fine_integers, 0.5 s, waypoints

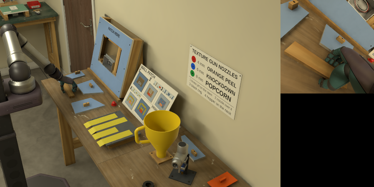R 411 285 15, 0 0 -100, 100 -7 0, 53, tips 15 13 124, 21 80 126, 4 81 125, -13 81 121, -28 83 109. Base. Camera -238 -1824 1334, 43 73 -53, 86 -50 1
41090,28518,1543,-22905,-21453,53,5290,1480,1275,12432,2122,8035,12560,393,8095,12544,-1254,8147,12130,-2764,8329,10917,0,0,0

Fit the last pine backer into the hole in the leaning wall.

41146,28507,1509,-22907,-21454,50,3927,1488,1986,12435,2120,7106,12565,396,7241,12544,-1252,7304,12135,-2760,7455,10918,-4,-7,-2
